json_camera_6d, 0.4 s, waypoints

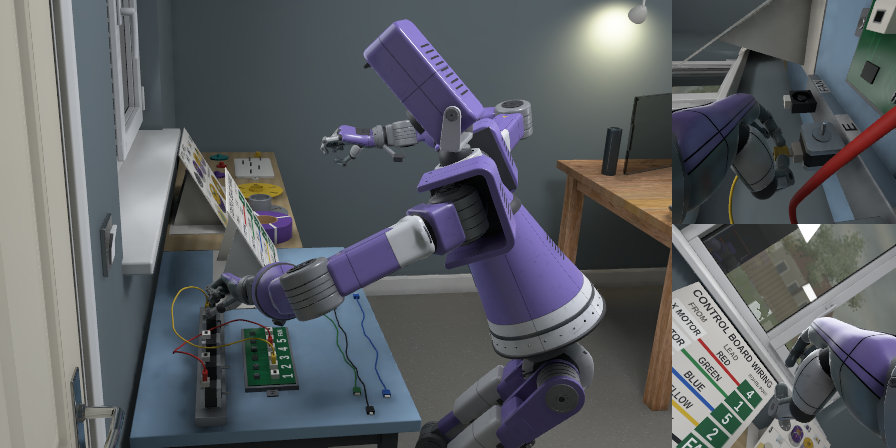R -20 -181 2108, -70 57 44, -71 -51 -48, 14, tips 17 27 106, 17 67 108, 7 43 74, -10 40 66. L -303 196 1757, -85 50 17, 10 48 -87, 4, tips 16 -34 106, 19 -60 108, 6 -45 63, -11 -43 56. Base. Camera 843, 3 -95 -32
{"right": {"position": [-0.020, -0.181, 2.108], "rotation": [0.045, 0.645, -0.763, -0.714, -0.513, -0.476], "gripper": 0.014, "thumb": [0.017, 0.027, 0.106], "index": [0.017, 0.067, 0.108], "middle": [0.007, 0.043, 0.074], "ring": [-0.010, 0.040, 0.066]}, "left": {"position": [-0.303, 0.196, 1.757], "rotation": [0.523, 0.719, 0.457, 0.105, 0.478, -0.872], "gripper": 0.004, "thumb": [0.016, -0.034, 0.106], "index": [0.019, -0.060, 0.108], "middle": [0.006, -0.045, 0.063], "ring": [-0.011, -0.043, 0.056]}, "base": [0.000, 0.000, 0.000]}

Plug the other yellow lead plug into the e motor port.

{"right": {"position": [-0.021, -0.181, 2.108], "rotation": [0.045, 0.645, -0.763, -0.715, -0.513, -0.475], "gripper": 0.014, "thumb": [0.017, 0.026, 0.107], "index": [0.017, 0.068, 0.107], "middle": [0.007, 0.043, 0.074], "ring": [-0.010, 0.041, 0.066]}, "left": {"position": [-0.304, 0.201, 1.757], "rotation": [0.521, 0.695, 0.495, 0.103, 0.525, -0.845], "gripper": 0.000, "thumb": [0.022, -0.054, 0.094], "index": [0.023, -0.041, 0.095], "middle": [0.006, -0.045, 0.063], "ring": [-0.011, -0.043, 0.056]}, "base": [0.000, 0.000, 0.000]}
